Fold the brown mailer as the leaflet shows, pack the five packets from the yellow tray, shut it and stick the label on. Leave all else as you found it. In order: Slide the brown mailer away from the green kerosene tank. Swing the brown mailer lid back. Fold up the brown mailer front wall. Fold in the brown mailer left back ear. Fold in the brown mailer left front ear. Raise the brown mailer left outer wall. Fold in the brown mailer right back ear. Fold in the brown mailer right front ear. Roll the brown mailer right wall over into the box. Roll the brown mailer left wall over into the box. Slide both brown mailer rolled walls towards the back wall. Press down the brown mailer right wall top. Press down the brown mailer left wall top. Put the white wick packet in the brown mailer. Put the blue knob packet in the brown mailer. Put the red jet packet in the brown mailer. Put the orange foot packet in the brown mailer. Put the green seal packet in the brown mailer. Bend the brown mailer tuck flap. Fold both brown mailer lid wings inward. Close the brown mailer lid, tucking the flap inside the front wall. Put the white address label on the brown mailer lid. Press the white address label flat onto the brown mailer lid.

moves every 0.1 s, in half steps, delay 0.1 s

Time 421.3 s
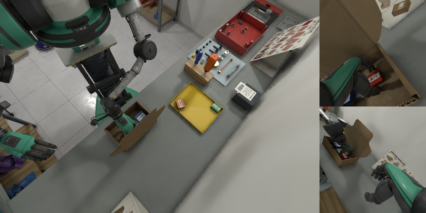C567 R390665275524597492591474468053t515513624i521581625m504581625r488581622l473583610e324651356 L466710300507600493429510570051t515489624i523423625m506422625r490459563l478460556e488652393

L500426500t500496500r500501502e521486493
L502410501t500495500l501500502e525480491
L503400505e523478490
L517406521500502500500m500501500r500500501
L538430543500506503500l500501501
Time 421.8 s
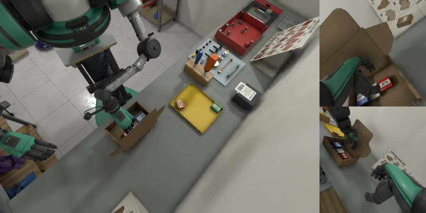C567 R390665275524597492591474468053t515513624i521581625m504581625r488581622l473583610e324651356 L466688301507599492429510570047t515484624i523422625m506422625r490460566l479460559e493648392

L559460564502510504500
L572484577502512504500
L575496582501512506500e573482601
L575502582501512506500e569472606
L574500581501512506500e560464611
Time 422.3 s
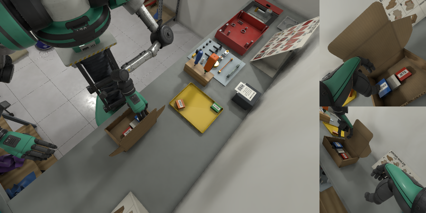C567 R390665275525597492591474468053t515513624i521581625m504581625r488581622l473583610e324651356 L483680319503600492435508576046t515484624i523422625m506423625r490460566l478461560e509645410

L572502583502512504500e550454614
L574500581501510506500e543442613
L574502581501510506500e536430613
L576504578501512506500e528418606
L580506573501514506500
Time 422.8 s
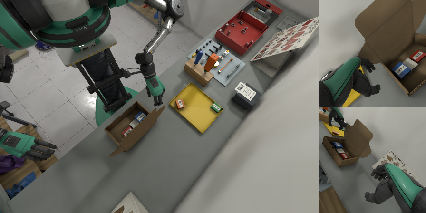C567 R390665275525597492591474468053t515513624i521581625m504581625r488581622l473583610e324651356 L502681340498600492444505582046t515484624i523422625m506423625r490460566l478461560e523632440

L585514560499516507500
L593524540501518508500
L599532517501520508500
L599540494500522510500
L597544477500522510500
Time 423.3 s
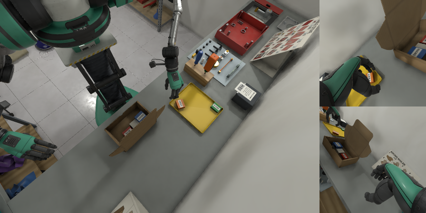C567 R390665275525597491591474468053t515513624i521581625m504581625r488581622l473583610e324651356 L526686351490599494458501591046t515484624i523422625m506423625r490460566l478461560e525614457

L594546468500522510500
L571536472499518507500
L532518485498510503500
hold
hold
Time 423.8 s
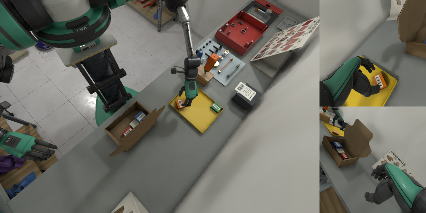C567 R390665275524597492591474468053t515513624i521581625m504581625r488581622l473583610e324651356 L543695346483598495471500596046t515484624i523422625m506423625r490460566l478461560e527620448

hold
hold
L500518500t500503500i500497500m500496500
L502534501t500509500i500491500m500491500
L500542500t500513500i500488500m500487500
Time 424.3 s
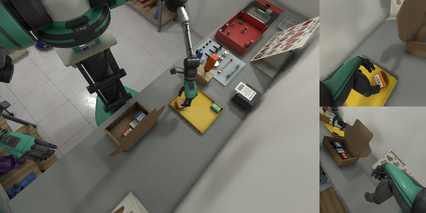C567 R390665275524597491591474468053t515513624i521581625m504581625r488581622l473583610e324651356 L543697346483598495471500596049t515485624i523421625m506421625r490460566l478461560e526620448

L500540500t500510500
L500538500
L500536500
L500536500
L500532500
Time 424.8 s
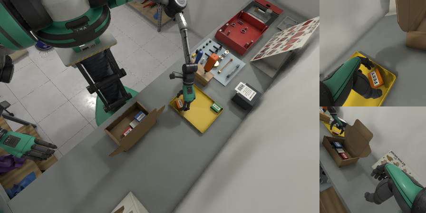C567 R390665275524597491591474468053t515513624i521581625m504581625r488581622l473583610e324651356 L543708346483598495471500596072t515497624i523410625m506410625r490460566l478461560e525625445

L500520500
hold
Lm500499501
hold
Lt500496500i500504500m500503501
Lt500494500i500507500m500505500
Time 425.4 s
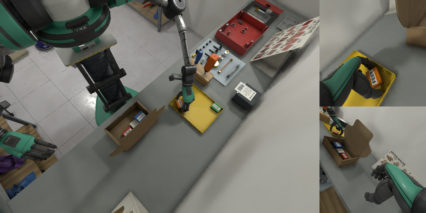C567 R390665275524597491591474468053t515513624i521581625m504581625r488581622l473583610e324651356 L543711346484598494471501596072t515497624i523410625m506411625r490460566l478461560e524627444

hold
Lt500495500i500506500m500505500
Lt500495500i500506500m500505501
Lt500495500i500505500
Lt500496500i500505500m500505500
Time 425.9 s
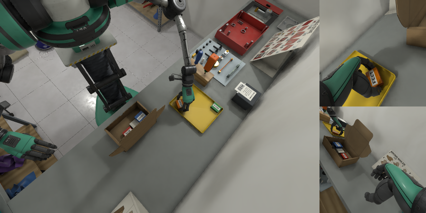C567 R390665275524597492591474468053t515513624i521581625m504581625r488581622l473583610e324651356 L543711345484598494471501596057t515489624i523420625m507415625r490460566l478461560e524627444

Lt500501500i500499500
Li500499500m499505500
Lm499504501
Lm499504501
Lm500505500
Lm500505500
Lm500505500
